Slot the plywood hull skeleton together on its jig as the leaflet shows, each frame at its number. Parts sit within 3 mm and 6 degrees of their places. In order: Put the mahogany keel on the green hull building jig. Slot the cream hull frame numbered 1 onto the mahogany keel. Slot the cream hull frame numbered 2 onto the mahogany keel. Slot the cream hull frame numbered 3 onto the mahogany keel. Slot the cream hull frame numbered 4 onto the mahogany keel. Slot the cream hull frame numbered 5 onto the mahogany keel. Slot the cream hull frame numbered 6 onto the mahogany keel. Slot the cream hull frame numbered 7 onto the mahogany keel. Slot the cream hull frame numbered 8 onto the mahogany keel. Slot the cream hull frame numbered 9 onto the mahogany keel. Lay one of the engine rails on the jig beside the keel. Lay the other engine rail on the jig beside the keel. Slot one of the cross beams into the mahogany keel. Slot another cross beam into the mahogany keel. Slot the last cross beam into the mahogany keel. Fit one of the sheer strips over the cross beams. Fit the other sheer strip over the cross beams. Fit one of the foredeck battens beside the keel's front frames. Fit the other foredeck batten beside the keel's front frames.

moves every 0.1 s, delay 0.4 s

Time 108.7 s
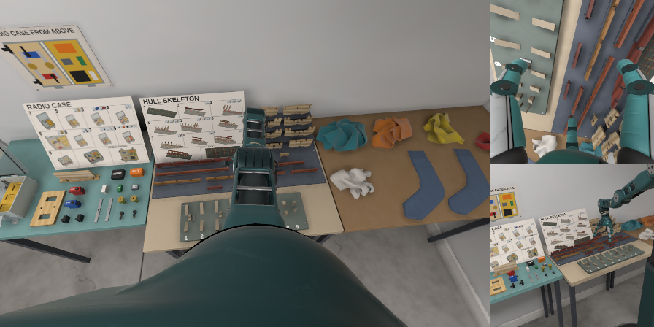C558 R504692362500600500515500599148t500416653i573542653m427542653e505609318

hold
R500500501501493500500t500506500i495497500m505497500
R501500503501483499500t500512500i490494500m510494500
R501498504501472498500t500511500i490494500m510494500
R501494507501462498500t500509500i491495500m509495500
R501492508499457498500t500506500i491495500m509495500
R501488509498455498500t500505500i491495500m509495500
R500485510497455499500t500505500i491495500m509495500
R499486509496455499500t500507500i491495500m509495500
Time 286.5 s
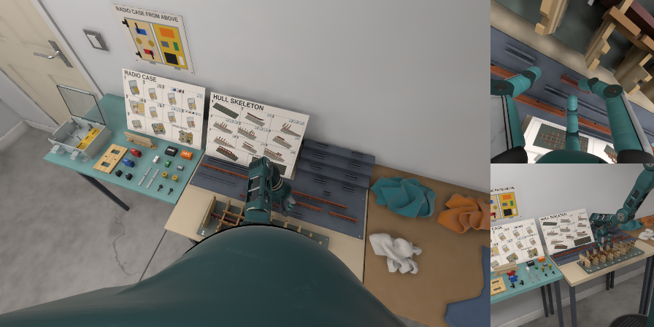C558 R530716341500600500405500532053t500437652i517510653m483510652e507638284

R500504501
hold
hold
hold
Ri493496500m507496500
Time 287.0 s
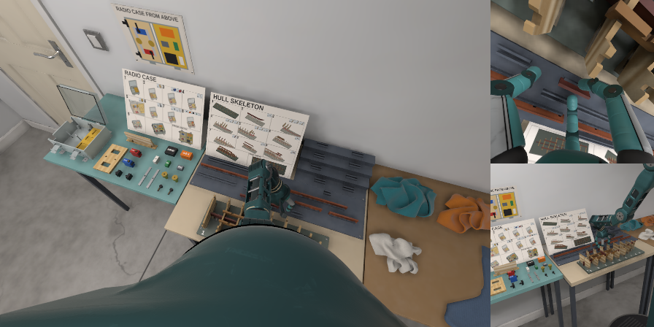C558 R530720341500600500405500532053t500437652i517510653m483510652e507637286

hold
Ri492495499m507496500
Ri494496499m506497500
hold
Ri495497499m506497499
Ri493496498m508495497
Ri491495496m510494495
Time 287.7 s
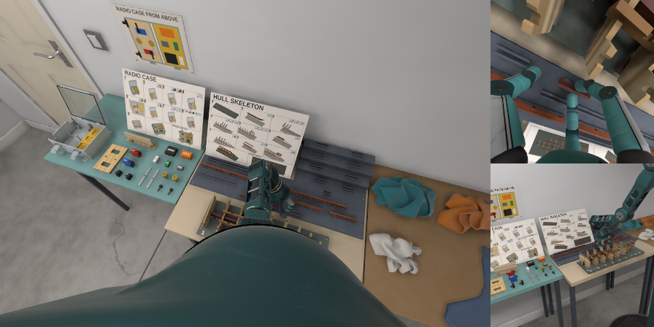C558 R529720341500600500405500532041t500437652i510506653m489506653e507637286

Ri490494494m512493493
Ri489493493m513492492
Rm514492491
hold
R500499500
R500494500
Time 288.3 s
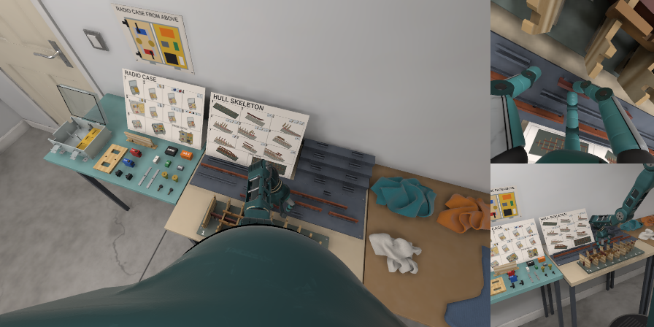C558 R529720341500600500405500532039t500437652i509505654m491505654e507637286

R500489500501499499500
R498484500502497498500
R495479501502494496500
R488475500504485491500
R481473499506475487500
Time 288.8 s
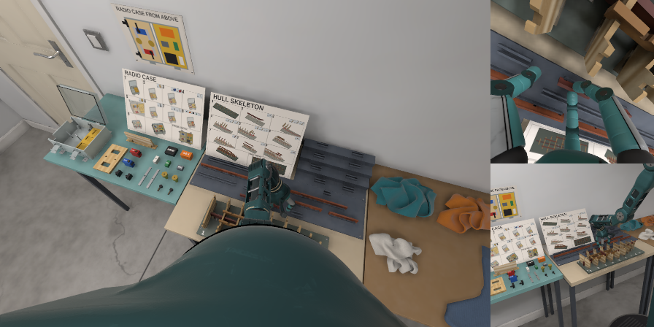C558 R529718341501600500405500531039t500437652i509505654m492505653e507638285

R474474497504467485500
R469476494501463485500
R467481490497461487500
R468486487493460489500
R468492482491459491500
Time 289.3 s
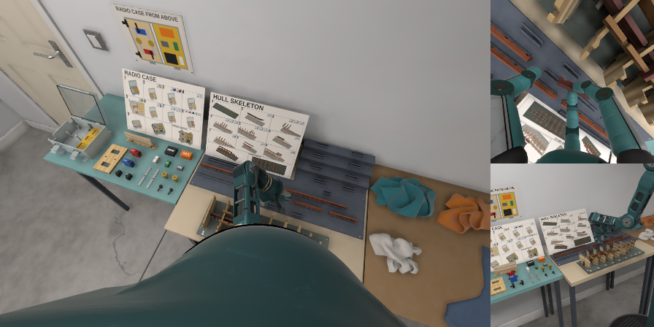C558 R522704341516598510401517498039t500437652i509505654m492505653e502644269

R467496478490459494500
R465501475490460499500
R464504475490463505500
R466504482489472512500
R470504492487483515500
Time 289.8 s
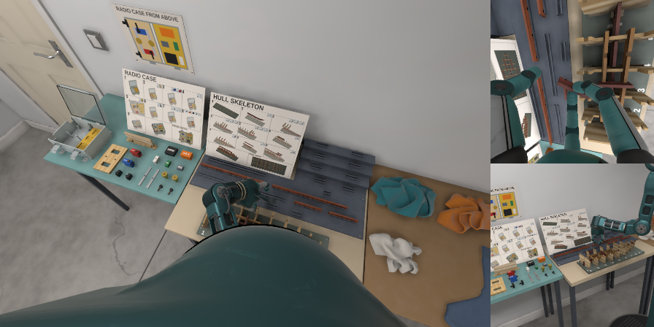C558 R505697333525596515434528430039t500437652i509505654m492505653e502647250

R479510498489492513500
R488515499493497509500
R494510499
hold
R500500499
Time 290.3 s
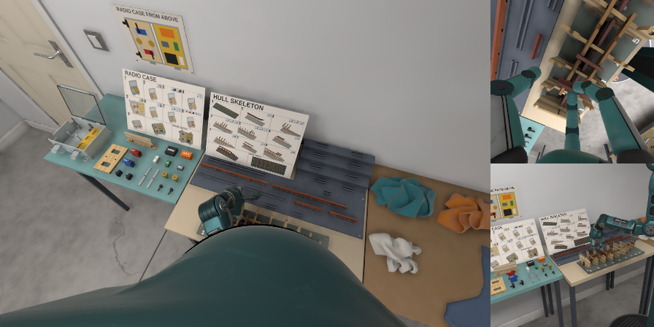C558 R488701324502600502469502405039t500437652i509505654m492505653e505647245

hold
hold
hold
hold
hold
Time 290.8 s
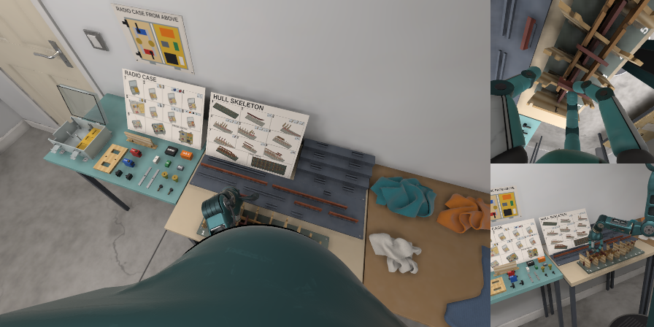C558 R487703324500600500469500405039t500437652i509505654m492505653e504647246

R500503499500500499500
R500506499500500498500
R500508500
R500508501
R500508500
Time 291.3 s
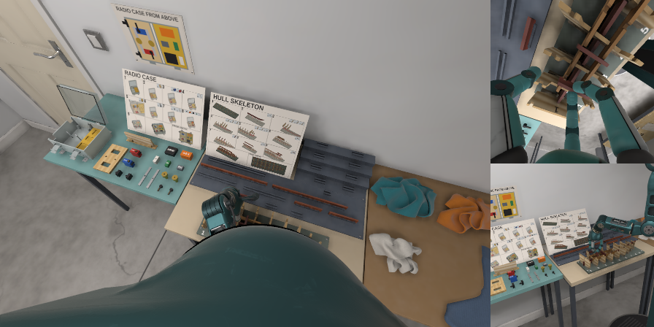C558 R487704324500600500469500405039t500437652i509505654m492505653e504647245

R500508500
R500508500
R500505500
R500502500
hold
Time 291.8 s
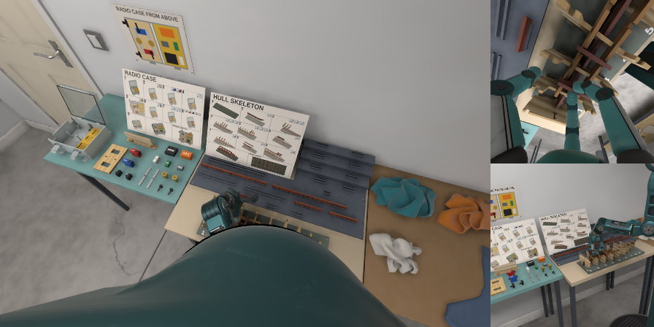C558 R487708324502600500469501405039t500437652i509505654m492505653e504647246

hold
Ri507504500m493504500
hold
Ri507504499m493504499
Ri507504500m493504500
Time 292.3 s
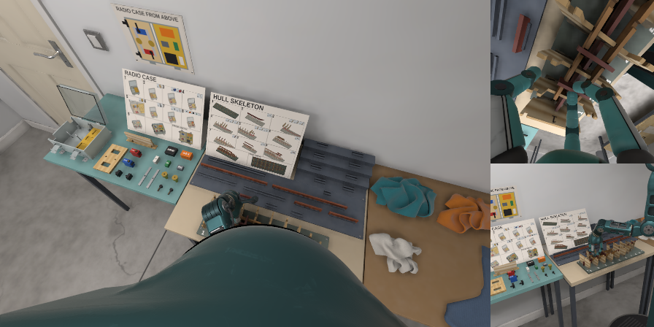C558 R487709324502600500469501405039t500437652i509505654m492505653e504647246

Ri503502500m496502500
Rm498501500
Ri499500500
hold
hold
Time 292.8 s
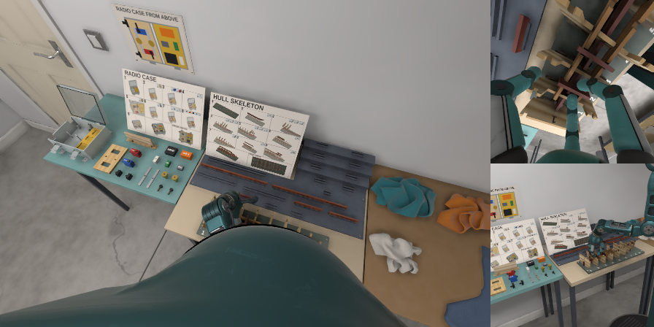C558 R487709324502600500469501405053t500437652i518510653m483510653e504647246

R502487503500504500500
R505476507500510500500
R509477516500522500500
R513485524500535500500
R513494529499542499500
R511501531499543499500
R510507530500543500500
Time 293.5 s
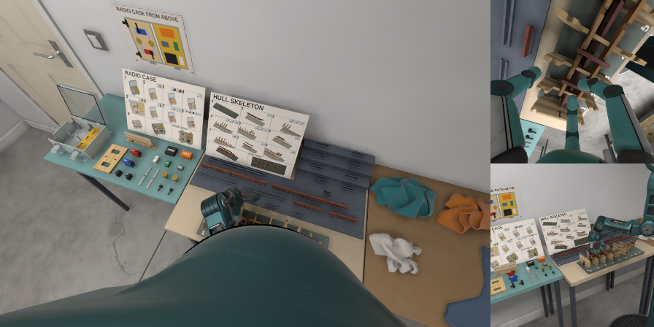C558 R490701329501600500447501415052t500437652i517510653m483510652e503647250

R510510527501543500500
R511513524500542499500
R513516522500539499500
R516519516501535500500
R518521510501530501500
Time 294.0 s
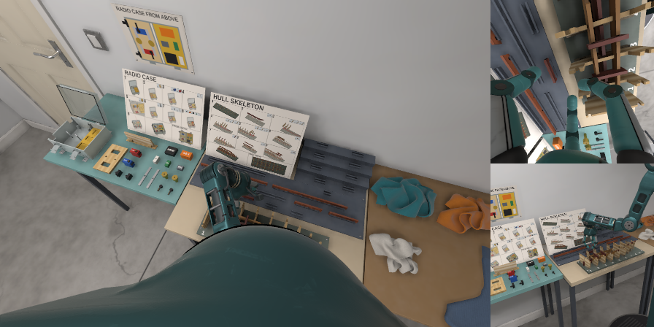C558 R495703343501600499404500471052t500437652i517510653m483510652e496642274

R514520503501519501500
R509516499501509500500
R504509498500503500500
hold
hold
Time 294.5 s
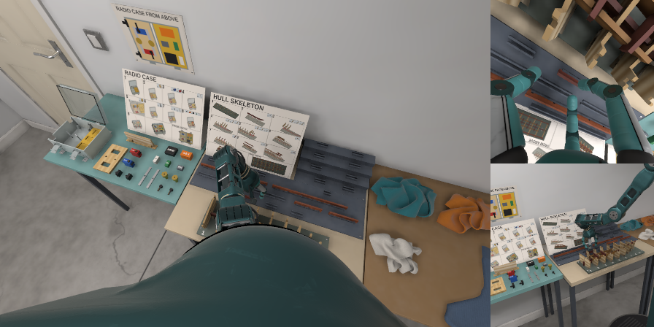C558 R503714350500600500405500530052t500437652i517510653m483510652e496632294

hold
hold
hold
hold
R500506500
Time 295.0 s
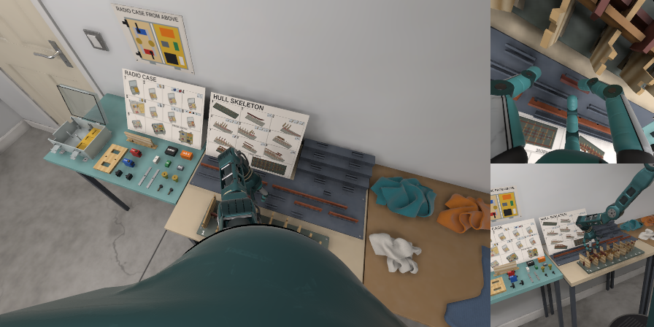C558 R504716350500600500405500532052t500437652i517510653m483510652e496631296

R499511500500500499500
R499510501
R499508500
hold
hold
hold
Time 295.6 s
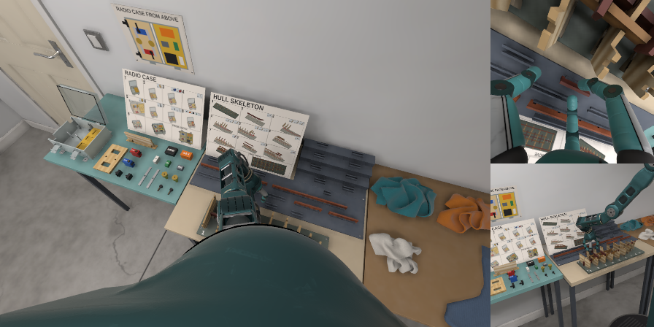C558 R504719350501600500405501532052t500437652i517510653m483510652e495629299

hold
Ri492495499m507496500
Ri493496500
Ri492496500m507496500
Ri495497500m506497500
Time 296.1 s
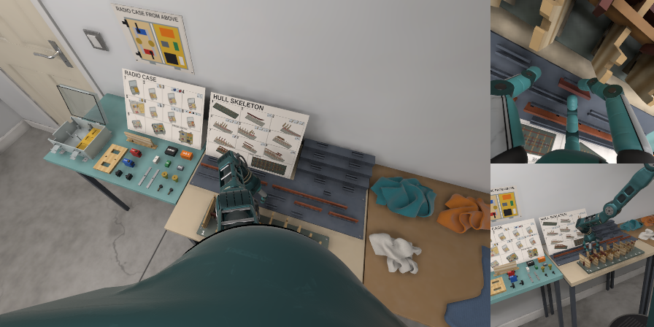C558 R503720350501600500405501532052t500437652i517510653m483510652e495628300

hold
Ri495497498m507496499
Ri493496497m509495497
Ri492495495m511494495
Ri490494494m512493493
